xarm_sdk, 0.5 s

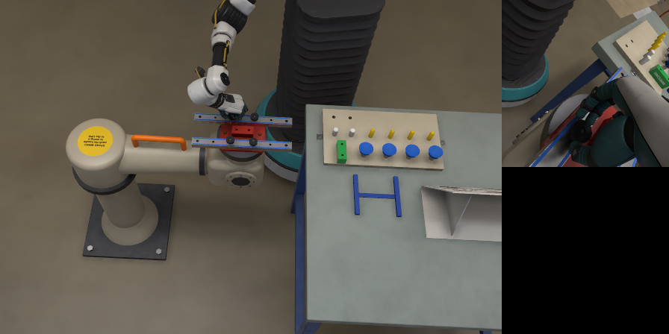R 388 -434 916, 1 0 -100, -16 99 0, 29, tips 15 24 124, 24 68 125, 6 68 125, -10 40 66, -21 39 60. Base. Camera 1456 -541 2524, -47 8 -88, 13 99 2
arm.set_servo_cartesian([387.7, -434.5, 916.0, -179.8, 0.3, -170.8])
arm.set_gripper_position(253)
arm.move_thumb(14.8, 24.4, 123.9)
arm.move_index(23.6, 68.3, 125.2)
arm.move_middle(6.1, 67.5, 125.2)
arm.move_ring(-9.8, 40.1, 66.2)
arm.move_little(-21.4, 38.7, 59.6)
base.move(0.0, 0.0, 0.0)

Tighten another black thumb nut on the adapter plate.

arm.set_servo_cartesian([386.9, -434.9, 914.5, -179.7, 0.0, -171.4])
arm.set_gripper_position(63)
arm.move_thumb(16.6, 45.3, 118.5)
arm.move_index(22.5, 57.2, 122.6)
arm.move_middle(6.1, 56.0, 121.3)
arm.move_ring(-9.8, 40.1, 63.7)
arm.move_little(-20.4, 38.7, 56.6)
